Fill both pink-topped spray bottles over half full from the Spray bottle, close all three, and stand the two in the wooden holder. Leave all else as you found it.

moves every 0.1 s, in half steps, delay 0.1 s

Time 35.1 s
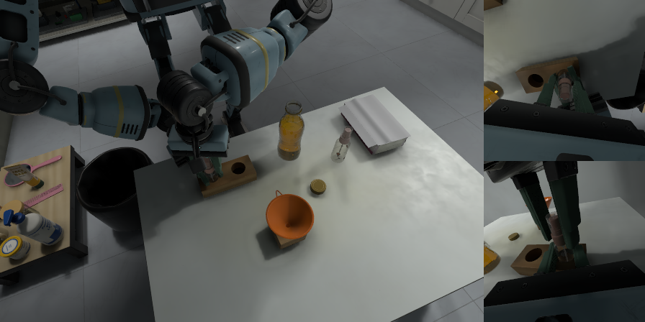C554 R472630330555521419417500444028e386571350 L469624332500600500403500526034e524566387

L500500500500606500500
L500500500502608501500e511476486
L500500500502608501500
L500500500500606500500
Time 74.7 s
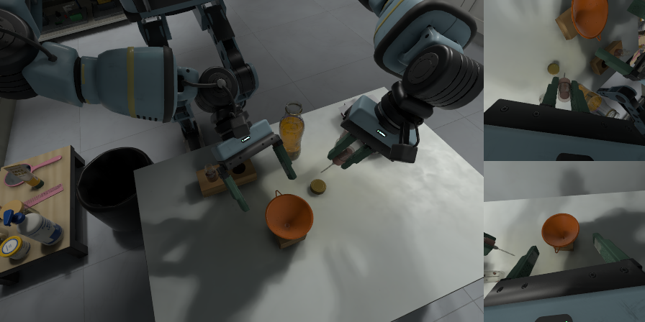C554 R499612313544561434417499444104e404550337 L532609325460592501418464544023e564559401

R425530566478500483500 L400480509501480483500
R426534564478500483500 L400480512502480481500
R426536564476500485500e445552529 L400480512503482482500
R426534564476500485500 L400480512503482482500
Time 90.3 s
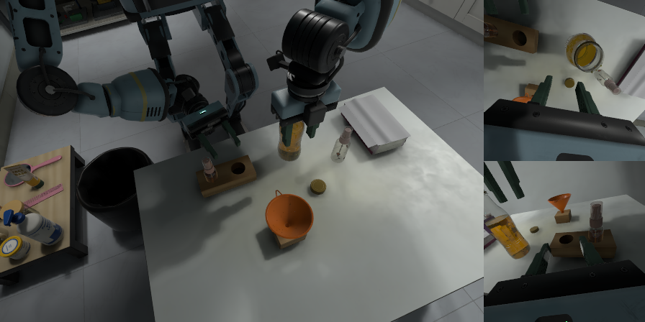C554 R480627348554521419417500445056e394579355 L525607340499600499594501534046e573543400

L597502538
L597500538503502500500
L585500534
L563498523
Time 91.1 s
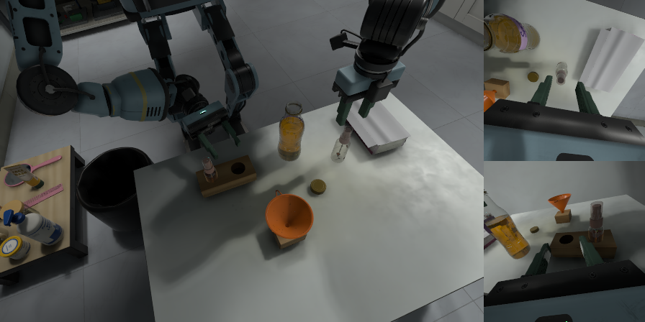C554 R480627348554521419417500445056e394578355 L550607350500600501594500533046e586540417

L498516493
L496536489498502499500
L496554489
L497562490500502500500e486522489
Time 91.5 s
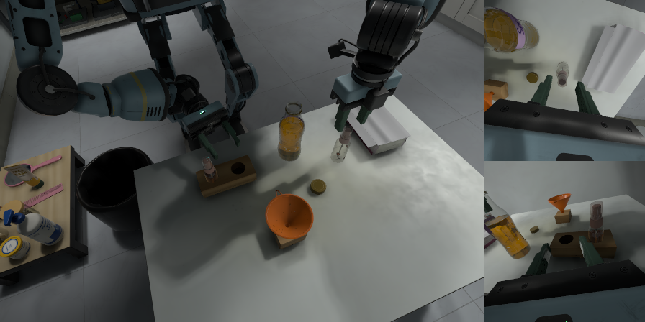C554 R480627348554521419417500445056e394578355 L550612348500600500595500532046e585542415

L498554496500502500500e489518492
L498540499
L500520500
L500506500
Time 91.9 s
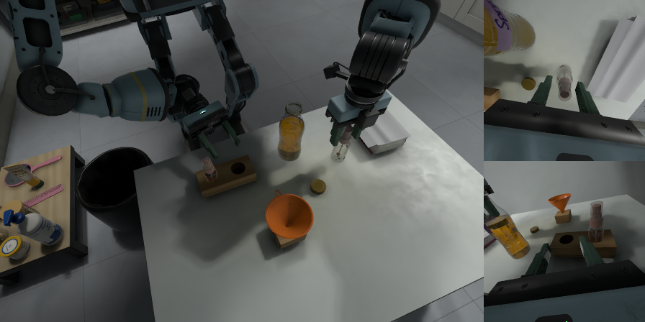C554 R480627348554521419417500445056e394579355 L550623347500600500595500531046e582546413

hold
hold
L500500500500500500470
hold
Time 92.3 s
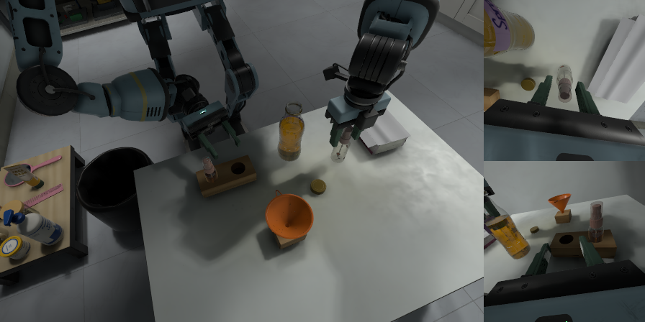C554 R480627348554521419417500445056e394578355 L550623347500600500595500531045e582546413

hold
hold
hold
hold
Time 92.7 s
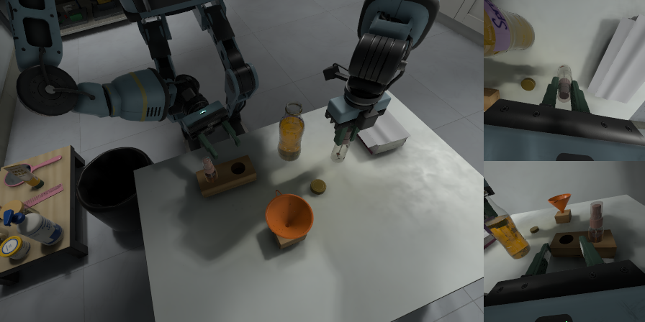C554 R480627348554521419417500445056e394578355 L550623347500600500595500531023e582546413

L498490499
L497472498500504500490
L480458487500510500500
L452450474500520500500
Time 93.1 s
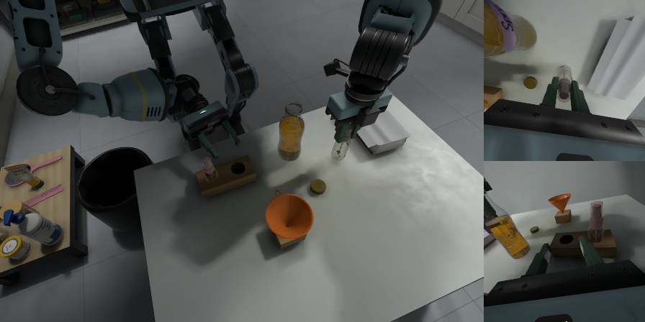C554 R480627348554521419417500445056e394578355 L548618346500600500596500528023e582545412

L427454467500526500500
L413462466500528500500
L406474471500530500500e454490445
L403478476499530502500e451490445
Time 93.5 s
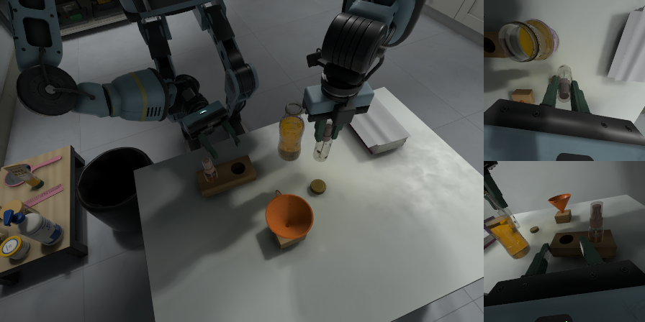C554 R480627348554521419417500445056e394578355 L530609339500600500600500507023e574542401

L399482484499530502500
L398486493500528500500
L397492497500528500500
L398496503500530500500
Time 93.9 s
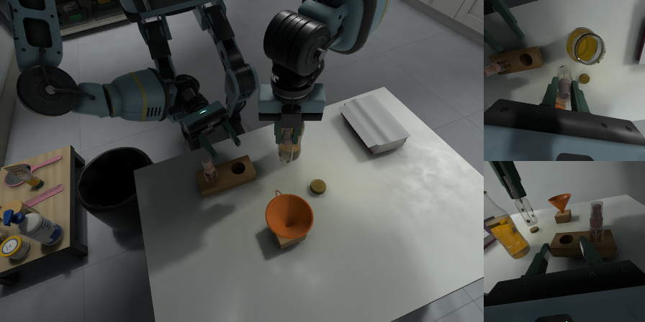C554 R480627348554521419417500445056e394579355 L507606336500600500599500485023e562542391

L403504509500528500500
L409514514500526500500e443506472
L432524514499522502500
L461528508499514502500
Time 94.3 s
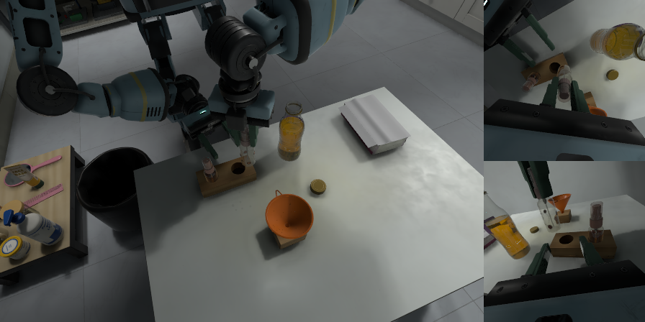C554 R480627348554521419417500445056e394578355 L488609339500600499594499466023e550544384

L484524505502506501500
hold
hold
hold
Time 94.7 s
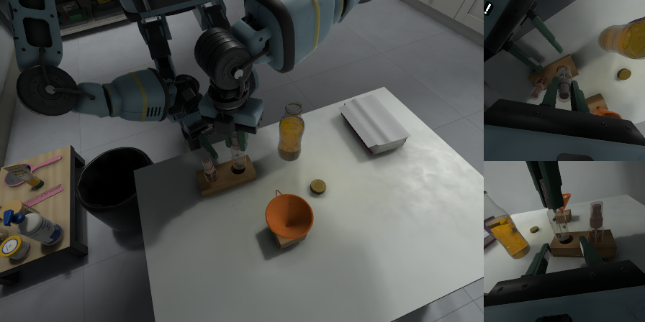C554 R480627348554521419417500445056e394579355 L486612339500600500593500463023e548546384

L498502499
L496504495
L495506494
L495508494
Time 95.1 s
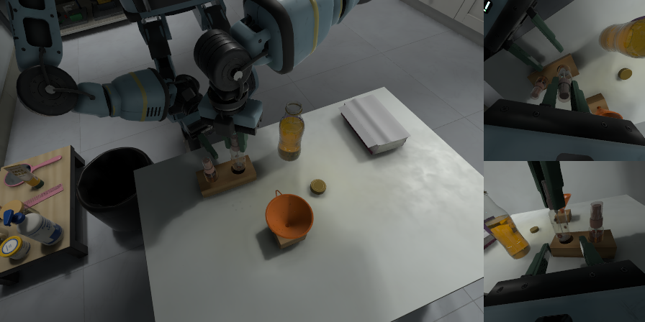C554 R480627348554521419417500445056e394578355 L486613338500600500593500463023e547546384

L497510498
L498510499
L500510500
L500510500
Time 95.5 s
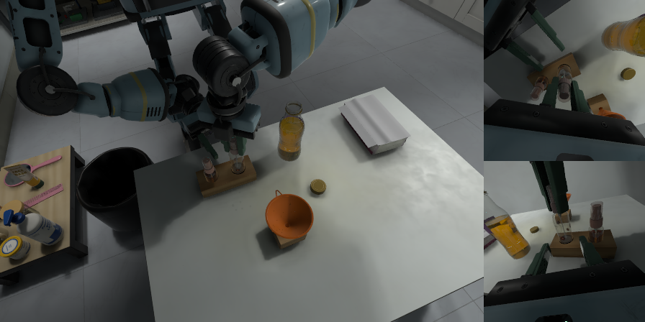C554 R480627348554521419417500445056e394578355 L485615338500600500593500463023e546547384

L500512500
L500512500
L500512500
L500510500
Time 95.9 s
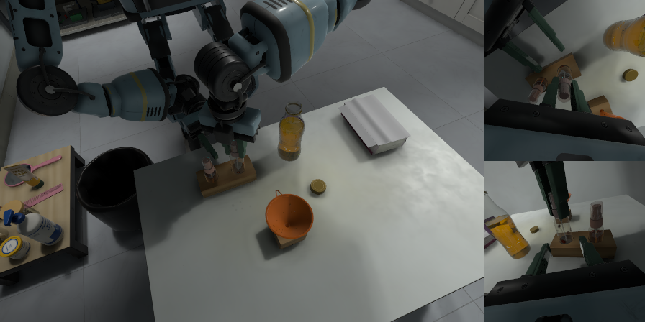C554 R480627348554521419417500445056e394578355 L485618338500600500593500464023e545549384

L500510500
L500512500
L500512500
L500510500
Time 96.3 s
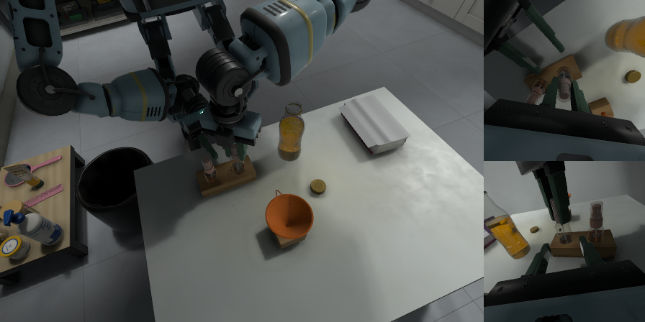C554 R480627348554521419417500445056e394579355 L485620338500600500593500463023e545550384

L500510500
L500508500
hold
hold
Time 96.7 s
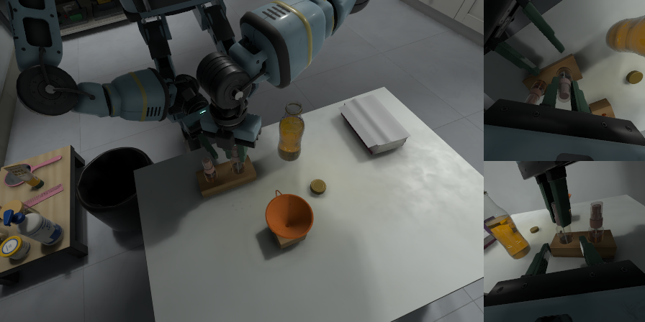C554 R480627348554521419417500445056e394578355 L485621338500600500593500463023e545550385

R508504486
R517508471500498500500
R527510455
R532512449
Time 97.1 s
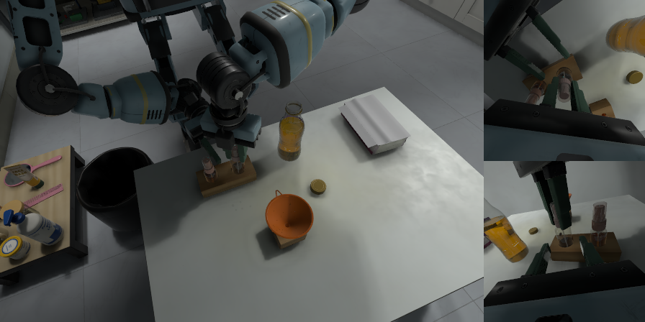C554 R484628342555521419417500444056e395578354 L485621338500600500593500463023e545550384

R528512456
R520508470e519492492
R509504484
hold
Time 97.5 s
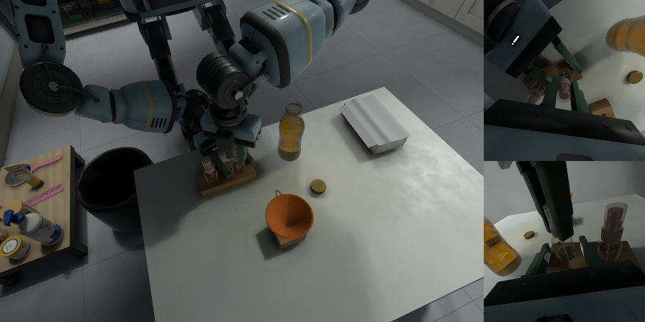C554 R488630335555521419417500444056e399576353 L485621338500600500593500463023e545551384

hold
hold
R500500500500500500470
hold
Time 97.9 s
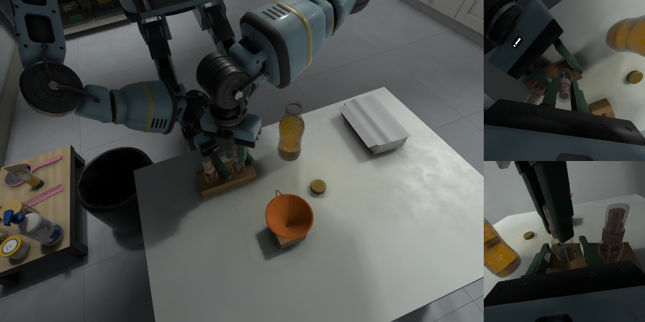C554 R488630335555521419417500444053e399576353 L485621338500600500593500463023e545551384

hold
hold
hold
hold
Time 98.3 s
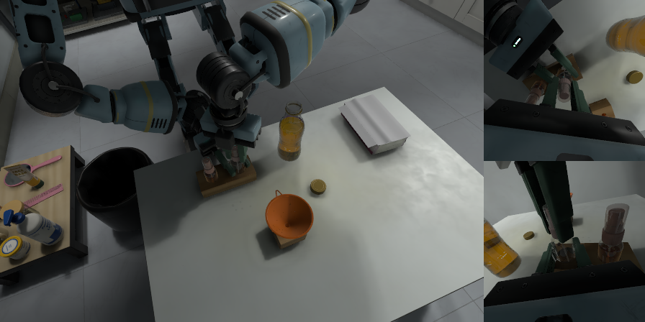C554 R488630335555521419417500444032e399576353 L485621338500600500593500463023e545551384

R502500501500500500492 L500504500500494500500
L502504501500458500500
L502504501500418500500
L502504501500398500500e498514506
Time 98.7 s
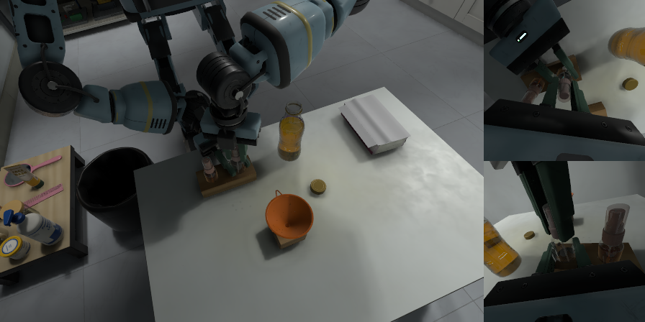C554 R488630336556521420418500443032e399576352 L485621338500600500598500482023e545551385

L502504501501394498500
L502504501501394498500
L502504501500394497500
L502504501501394498500
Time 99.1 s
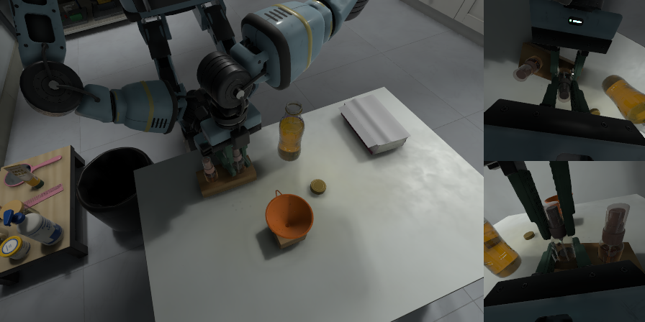C554 R488630336555521419417500444032e399576353 L485621338499600499577501564023e544556387

L502504501501396498500
L503504502501396498500e497518508
L503504502501396498500
L502504504501396498500
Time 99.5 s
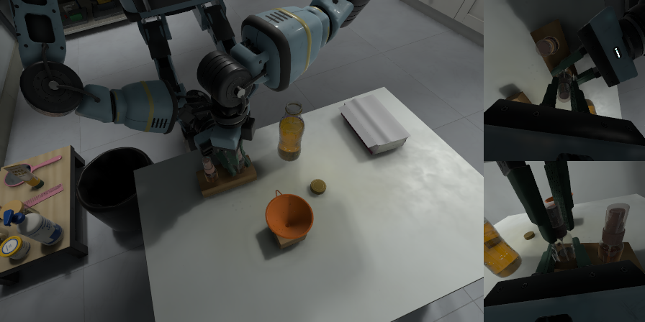C554 R488630336555521419417500444032e399576353 L485621338499600499510501599023e544560389

L502504504502394497500
L500504503504394498500
L500504503503396500500e488522509
R498502499499500502500 L500504503503396500500
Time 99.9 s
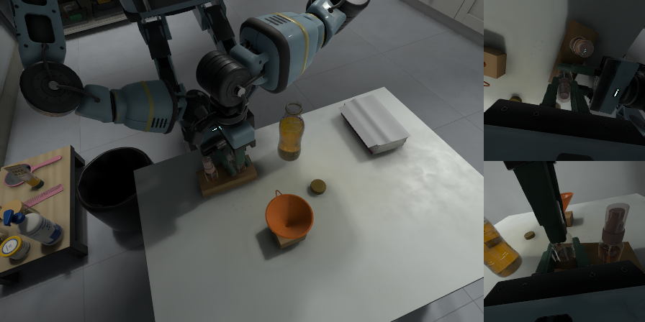C554 R488630336555521419417500444032e399576353 L485621338500600498437501578023e542566392

L499504504503396500500
L499504504503396500500
L499504504503402500500
R500500497 L499504504504438501500
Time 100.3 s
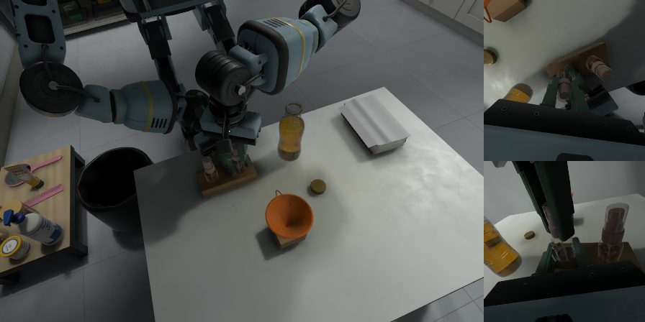C554 R488630336555521419418500443032e399576353 L485621338500600498401501514023e538571395

L499504504504476501500
hold
hold
L500500500500500500500
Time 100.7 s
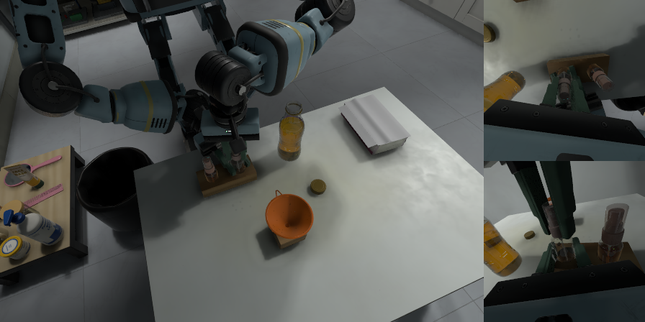C554 R488630336555521419418500443032e399576353 L485621338500600499400500503023e538572395

hold
hold
hold
L500500500500500500500
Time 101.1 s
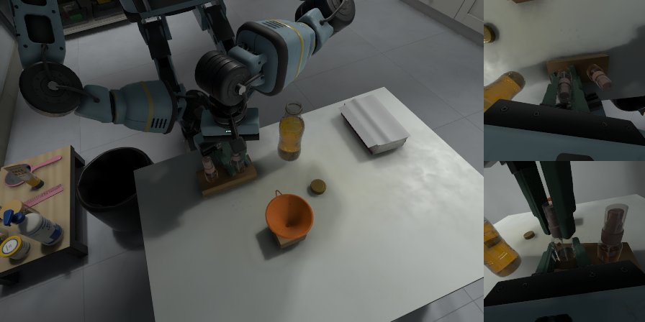C554 R488630336555521419417500444032e399576353 L485621338500600498400500503023e538572395

hold
hold
hold
L500500500500500500511
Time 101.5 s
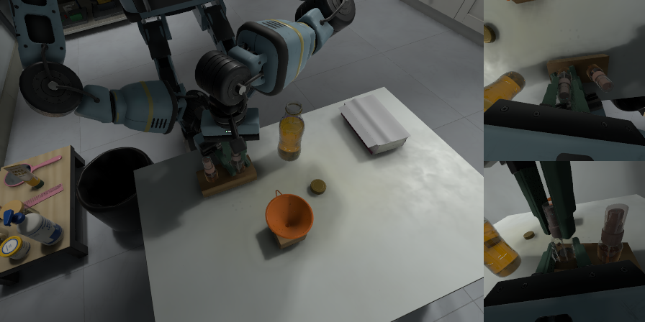C554 R488630336555521419417500444032e399576353 L485621338500600498400500503023e538572395

hold
hold
hold
hold
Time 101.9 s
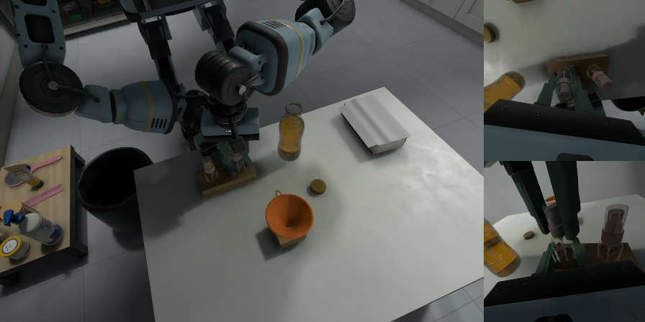C554 R488630335555521419417500444032e399576353 L485621338500600498400500503034e538572395

L500502503504528501500
L499504504504572501500
L502502501502598501500
L502502501500606500500
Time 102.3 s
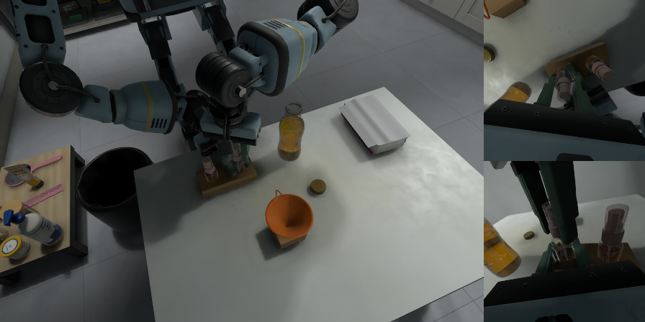C554 R488630335555521419417500444032e399576353 L485621338500600500411500546034e540569393

L502500501500608500500
L500500500500608500500e515470484
L501500498500606503500
L501500498502606501500
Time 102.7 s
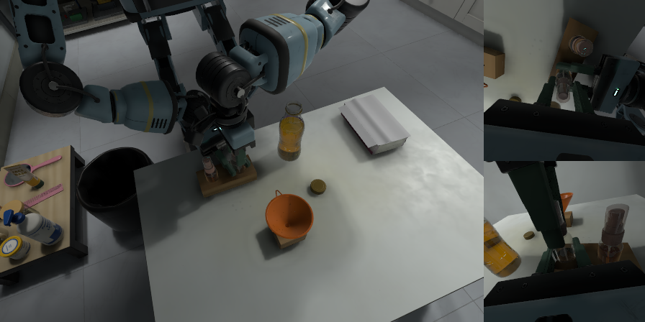C554 R488630336555521419417500444032e399576353 L486621338500600500472500596034e543563390

L500500500500606500500
L498500499499608502500
L500500500500608500500e507472488
L501498498500606500500
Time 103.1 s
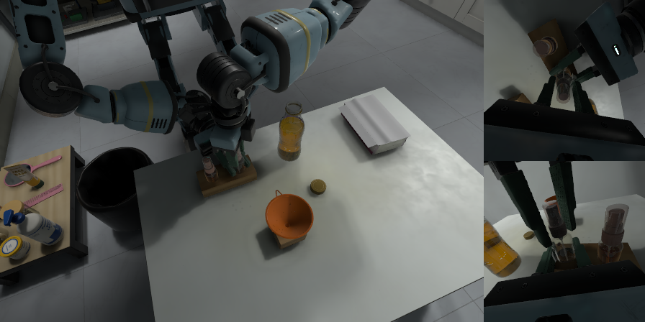C554 R488630335555521419417500444032e399576353 L486621338500600500550500586034e544558388

L500498500502606501500
L500500500502606501500
L498500499499608502500
L498500499499608502500e502478491
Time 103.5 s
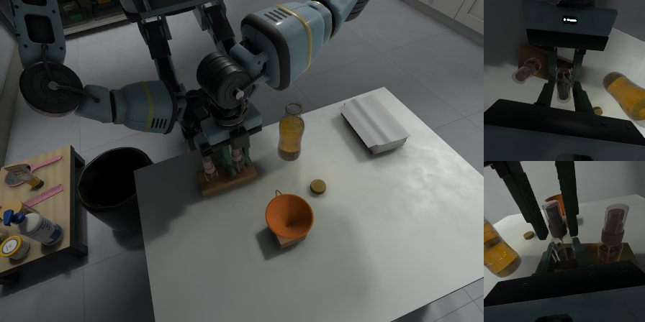C554 R488630335555521419417500444032e399576353 L485621338500600500594500534034e545555386

L500500500502578501500
L500500500502536501500
R500502500
hold
